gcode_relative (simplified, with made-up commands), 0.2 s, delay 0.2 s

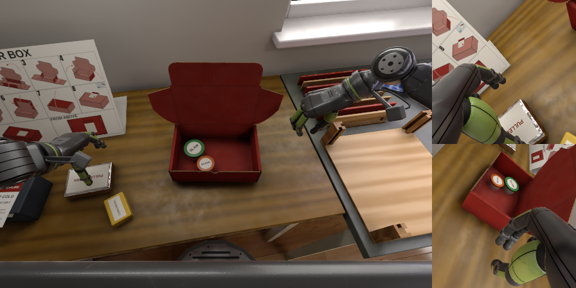R 434 -251 944, -1 0 -100, 4 100 0, 21, tips 15 28 124, 24 64 125, 7 65 125, -10 40 66, -21 39 60. L 352 324 914, 1 0 -100, -100 -2 -1, 93, tips 16 8 124, 24 -101 126, 6 -101 125, -10 -40 66, -22 -39 60. Base. Head 0 57. Camera 91 0 1408, 54 0 -84, 0 -100 0

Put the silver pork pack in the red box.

T1 G91 G1 X0.1 Y0.4 Z0.1 A0.0 B0.0 C0.0 S21.0
T2 G91 G1 X-2.4 Y11.2 Z-0.5 A-0.2 B0.0 C1.7 S93.5
